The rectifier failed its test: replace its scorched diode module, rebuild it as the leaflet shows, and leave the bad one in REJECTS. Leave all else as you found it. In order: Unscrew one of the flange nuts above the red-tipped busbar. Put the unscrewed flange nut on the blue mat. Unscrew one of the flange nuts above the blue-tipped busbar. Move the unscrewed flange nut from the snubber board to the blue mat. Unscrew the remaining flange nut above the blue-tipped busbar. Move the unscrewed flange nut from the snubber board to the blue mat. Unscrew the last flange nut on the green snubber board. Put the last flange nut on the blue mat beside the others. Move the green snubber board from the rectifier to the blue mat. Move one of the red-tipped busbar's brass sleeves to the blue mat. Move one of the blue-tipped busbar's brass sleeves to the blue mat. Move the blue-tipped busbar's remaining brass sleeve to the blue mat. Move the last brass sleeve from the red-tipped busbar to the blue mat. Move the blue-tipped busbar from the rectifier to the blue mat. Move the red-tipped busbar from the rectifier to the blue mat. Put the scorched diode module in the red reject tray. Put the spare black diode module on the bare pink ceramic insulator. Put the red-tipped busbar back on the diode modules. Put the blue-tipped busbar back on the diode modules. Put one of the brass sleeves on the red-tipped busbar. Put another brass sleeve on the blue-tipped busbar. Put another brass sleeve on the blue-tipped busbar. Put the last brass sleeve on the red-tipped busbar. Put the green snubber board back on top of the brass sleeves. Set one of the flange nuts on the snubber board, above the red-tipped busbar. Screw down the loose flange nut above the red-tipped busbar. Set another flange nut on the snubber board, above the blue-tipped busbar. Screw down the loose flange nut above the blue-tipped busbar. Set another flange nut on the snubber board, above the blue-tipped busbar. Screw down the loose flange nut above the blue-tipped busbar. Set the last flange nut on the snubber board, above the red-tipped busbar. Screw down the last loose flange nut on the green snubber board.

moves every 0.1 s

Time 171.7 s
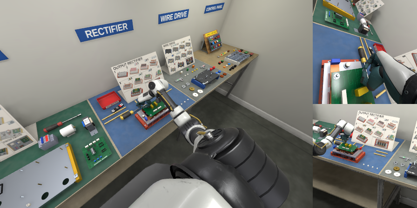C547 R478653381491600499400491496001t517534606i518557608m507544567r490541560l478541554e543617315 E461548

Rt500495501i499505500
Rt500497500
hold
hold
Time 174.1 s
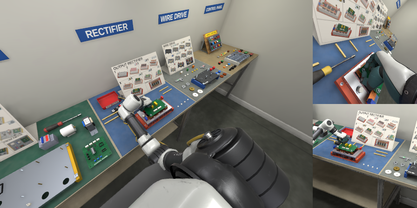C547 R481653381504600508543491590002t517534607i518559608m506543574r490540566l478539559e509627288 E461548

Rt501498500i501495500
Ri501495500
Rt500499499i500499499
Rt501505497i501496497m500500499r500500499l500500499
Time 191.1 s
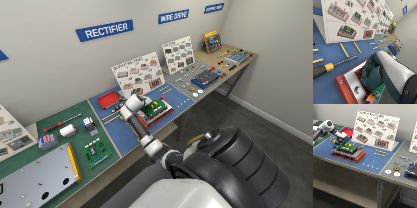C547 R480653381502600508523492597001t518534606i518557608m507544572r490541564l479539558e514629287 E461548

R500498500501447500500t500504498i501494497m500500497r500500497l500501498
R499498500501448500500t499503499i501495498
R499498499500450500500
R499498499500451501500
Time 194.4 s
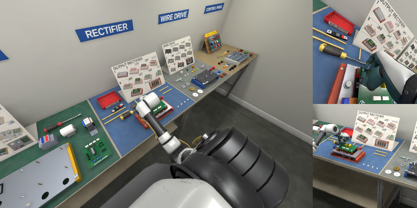C547 R480653381496600508459491591006t518532606i518562608m507543574r490540566l479539560e531630290 E461548

hold
R499498499500500500500t500504500i501495500
hold
Rt500504500i501495500
Rt500498500i500495500
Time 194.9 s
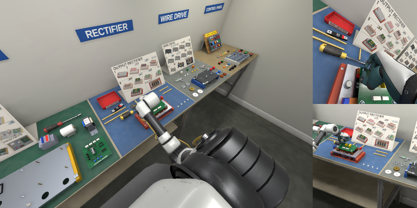C547 R480653381496600508459491591001t518535607i519558608m507543574r490540566l479539560e531630291 E461548

Rt500498499i500499499
Rt500502497i501496497m499500499r500500498l500500499
R500499498500494500500t500504498i501496497m500500497r500500497l500500498
R499498499500478500500t501506498i501494497l500500497
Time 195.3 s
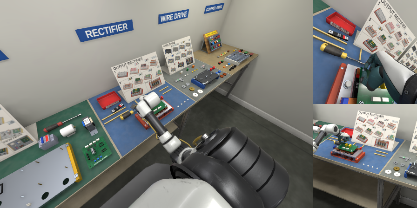C547 R480653381496600508453491588001t518534606i519557608m506544572r490540564l479539558e532630291 E461548

R499498499500462500500m500500497r500500497
R499498499500453500500t500506498i501493497m500500497l500500498
R498498499499451500500t500506497m500500497r500501498l500501498
R498498499499462501500r500501498
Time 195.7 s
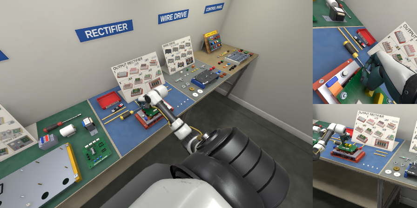C547 R479653381493600503410492542001t518534606i518557608m507544568r491541561l479540555e545624304 E461548

R499498498500480501500
hold
R500498498500499501500t500504498i501495497
hold
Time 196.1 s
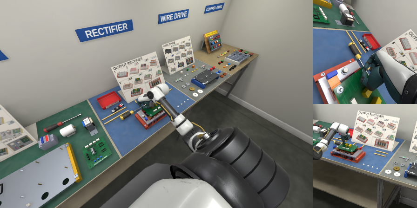C547 R479653381491600503406491533001t517534606i518557608m507544568r491541560l479540555e547622307 E461548

hold
Rm500500501r499500501l500500501
Rt500502499i500498499r500500501
Rt499500500i500499500m500500499r501500500l500500499
Rt500498500i500502500m500500499r500500499l500500499
Rt500495502i499504500r500500499
hold
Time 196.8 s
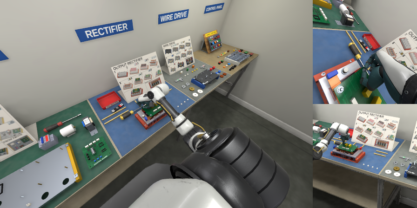C547 R479653381491600503406491533006t517531607i518560608m507544568r491541560l478540555e547621308 E461548

Rt500499500i499504500m500500502r500500501l500500501
Rm500500504r500500502l501499502
Ri500501499m500500505r500499504l501499504
R499498499500510499500r500499504l501499503
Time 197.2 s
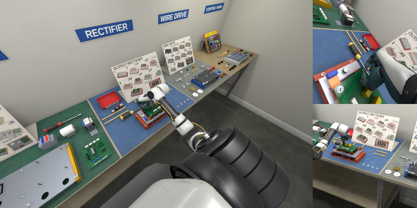C547 R479653381492600503406491534007t517531607i518562608m507543572r491540563l479539558e547621307 E461548

R500497499500528499500r499500502l500500502
R501497498500542500500m499500502r499500502l500500501
R501497498501547500500l500500501
R500498498501548499500m500500501r500500501
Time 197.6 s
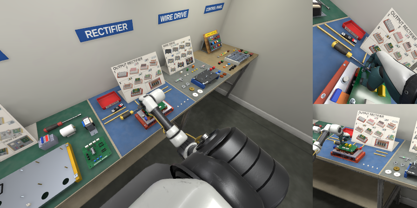C547 R479652382494600506441491580007t517531607i518562608m506543574r490540566l479539559e540628297 E461548

R500500498500549499500
R500501498500550499500
R499500498501537499500
hold
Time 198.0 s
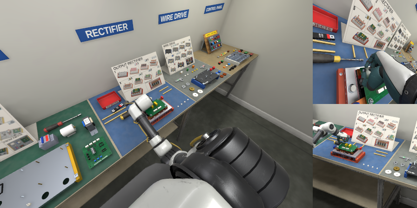C547 R480653381499600508494492599007t517531607i518562608m506543574r490540566l479539559e522630287 E461548

R500499499501504499500
hold
hold
R499499499500488500500
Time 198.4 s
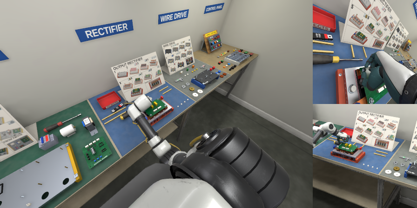C547 R480653381499600509494491599007t517531607i518562608m506543574r490540566l479539559e520630286 E461548

R499499500500479500500
R500498500500483500500
hold
hold
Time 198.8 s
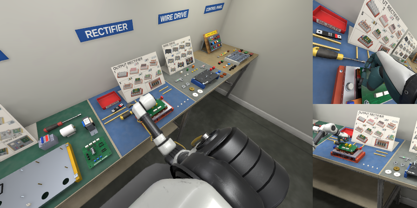C547 R480653381498600508474491596007t517531607i518562608m506543574r490540566l479539559e526631288 E461548

hold
Rt500505499i500495500
hold
Rt500504500i500495500
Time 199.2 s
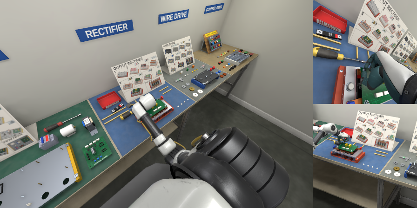C547 R480653381498600508475491596002t517534606i518558608m507543574r490540566l479539559e526631288 E461548

Rt500498500i500495500
Ri500497500
Rt500500499i500498498
Rt501504498i501497497m500500497r500501498l500501498
Rt501505498i501496497r500500497l501500497
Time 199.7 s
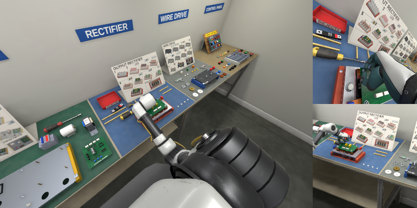C547 R480653381498600508475492596002t517534606i519557608m507543573r490540565l479539559e526631288 E461548

R500498499500490500500t501505498i501494497m500500497r500500497l501500497
R499499499500472500500t501505498i501493497m500500497r500500497l501500497
R499499500500458500500m500500497r500500497
R499499500500453500500m500500497r500500497l500500498
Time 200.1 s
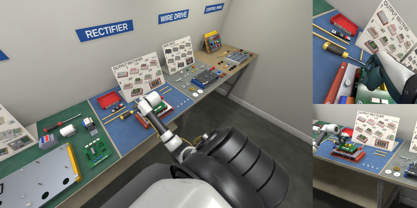C547 R480653382496600507444492582001t518534606i518557608m507543569r490540561l479539555e536629294 E461548

R498499499500452501500t500503499i501496498m500500497r500500497l500500498
R498499499499451501500
R498499499499449500500m500501499r500502499l500501499
R498498499499454501500
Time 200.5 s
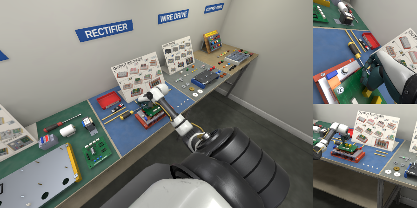C547 R478653381493600502404493526001t518535606i519557608m507544566r490540559l479540553e545621309 E461548

R498498498500474502500
R499498498500491501500
hold
hold
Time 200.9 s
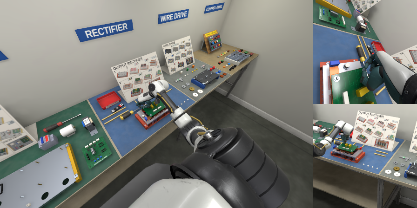C547 R478653381491600500400491503001t517535606i519557608m507544566r490542559l479540553e544618314 E461548

R500494499
R500488499
R504482500500503500500
R510481501500507500500
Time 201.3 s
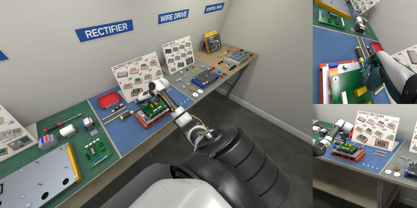C547 R479649381491600500400491504001t518534606i519557608m507544566r490542559l479540553e546617315 E461548

R524487505500515500500
R537495510500524500500
R549500513500532500500
R556501515500536500500
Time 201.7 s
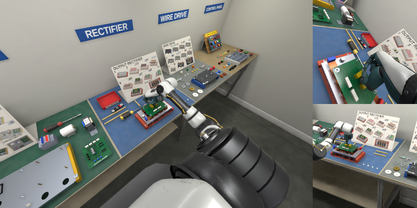C547 R493647386492600502407492536001t518534606i519557608m507544566r490542559l479540553e564613312 E461548

R558501515500538500500
R557500516501539500500
R556500516501538500500
R556501516500538500500
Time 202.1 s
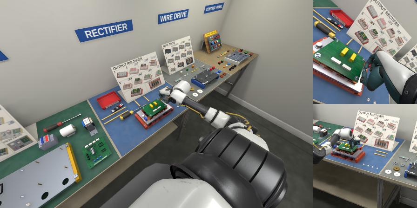C547 R517647393494600507439491579001t518534606i519557608m507544566r490542559l479540553e585600308 E461548

R557502517500539499500
R556505517500538499500
R548518514500532499500
R537534511500525500500
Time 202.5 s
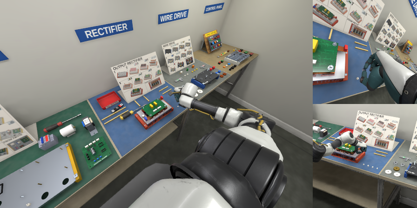C547 R540651401499600508486492599001t518534606i519557608m507544566r490542559l479540553e591593307 E461548

R521544505500515500500
R506542501500506499500
R499530498
R498515498
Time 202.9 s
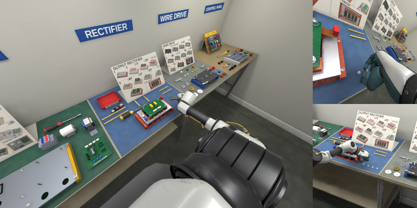C547 R546667402500600508499492600001t518534606i519557608m507544566r490542559l479540553e582608302 E461548

R499504499
hold
hold
R499499499
hold
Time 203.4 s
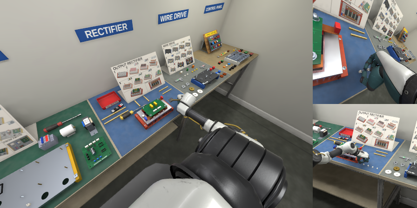C547 R546669402500600508499492600001t518534606i519557608m507544566r490542559l479540553e581609301 E461548

R498502500
R498507500
R498510499
R498509499
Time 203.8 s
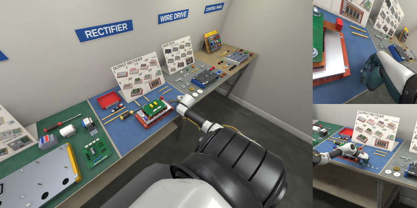C547 R545672402500600508499492600001t518534606i519557608m507544566r490542559l479540553e578612301 E461548

R499505500
hold
R499499499
hold
hold
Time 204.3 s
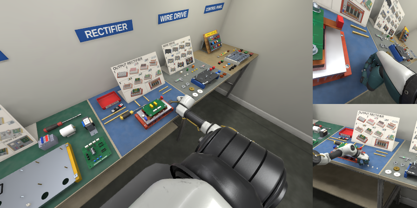C547 R545673402500600508499492600001t518534606i519557608m507544566r490542559l479540553e577613300 E461548

Rt500501500i500497499
Rt500499500i500499500
Rt500498500i500502500
Rt500495502i500505500
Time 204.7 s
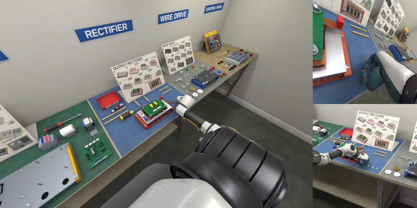C547 R545673402500600508499492600002t517533606i519557608m507544566r490542559l479540553e577613300 E461548

Rt500496500
Rt500499500i499505500m500500503r500500502l500500502
Rm500499505r500500503
Rm500500505r500500504
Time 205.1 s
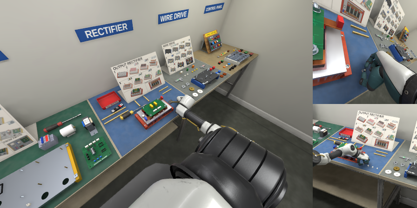C547 R545673402500600508499492600008t517531607i518563608m507544569r490542560l478540555e577613300 E461548

R499496499m500500504l500500502
R499492499m500500503
R498480499r500500502l500500502
R496464498i500499499l500500502
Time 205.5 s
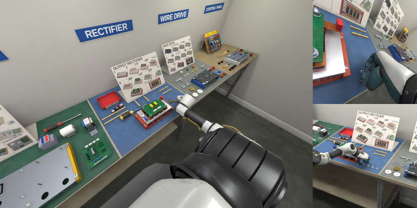C547 R545670402500600508499492600008t517531606i518564608m507544573r490542563l478540557e579611301 E461548

R489454493
R478452485r500499501
R465459476500501500500l500499501
R456473469
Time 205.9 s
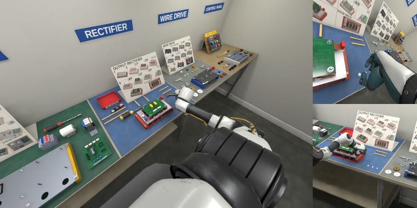C547 R537652396500600509500491600008t517531606i518563608m507544574r490541565l478540558e587602303 E461548

R450485466r500499501
R448491466500501500500l501500501
R447494465
R447496465499501500500
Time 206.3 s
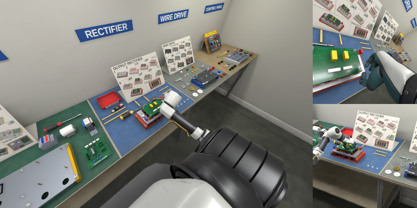C547 R517647382500600509501491600007t517531606i518563608m507544574r490540566l479539559e567622293 E461548

R448496465
R449496466500501500500
R457501471
R471510480
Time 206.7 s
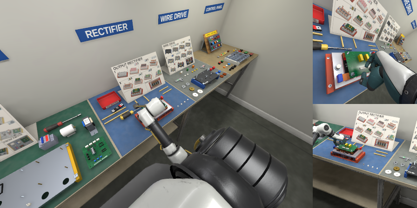C547 R497647368500600509503491600007t517531606i518563608m507544574r490540566l479539560e535633278 E461548

R485517489
R495518496
R499513499
hold
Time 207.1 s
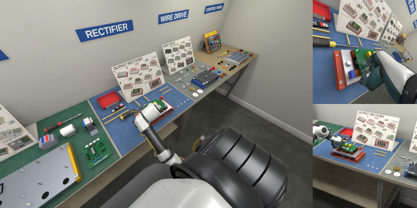C547 R493654366500600509502491600007t517531606i518563608m507544574r490540566l479539560e531634272 E461548

R499500499
hold
hold
hold
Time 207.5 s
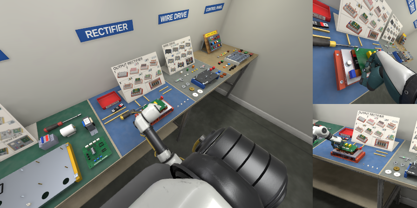C547 R493654366500600509503491600007t517531606i518563608m507544574r490540566l479539560e531634272 E461548

hold
R500500500
hold
Rt500499500
hold
R499499500t500499501
Rt500504501i500495500
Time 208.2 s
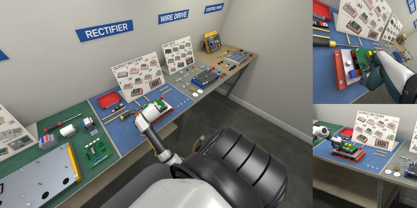C547 R493654366500600509503491600008t517531606i518563608m507544574r490540566l479539560e532634272 E461548

hold
Rt500504500i501495500
Rt500498500i501495500
Ri501495500
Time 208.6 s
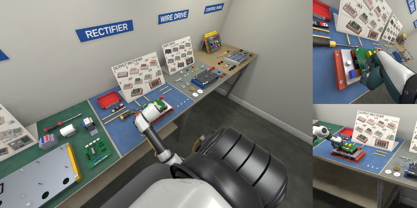C547 R493654366500600509503491600002t517533606i519556608m507544574r490540566l479539560e531634272 E461548

Ri500495500
Rt500504499i500497498r500500499l500500499
Rt501509496i501494495m500500497r500500497l500500497
R499500498500497499500t501513494i502491493
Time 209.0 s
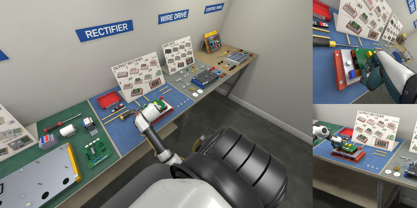C547 R493654366500600509502491600001t517533606i519556608m507544572r490540564l479539558e531634272 E461548

R499500500500480499500m500500497r500500497l501500497
R499500501499461500500t501510495m500500497r500500497
R498500502500452500500t501510494m500500497l501501498
R498500501500453501500m500500497r500500497l500500498
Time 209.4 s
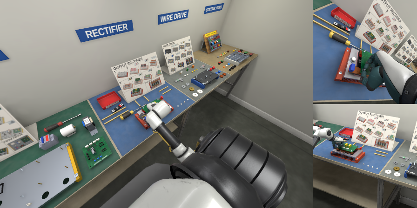C547 R493654367497600508451492587001t519534606i519556607m507544568r491540561l479540555e548632279 E461548

R497500501500454501500m500500497l500500498
R497500500499454500500m500500497r500500497l500500498
R497500500499454500500
R497500499499453501500m500501497r499501498l500501498
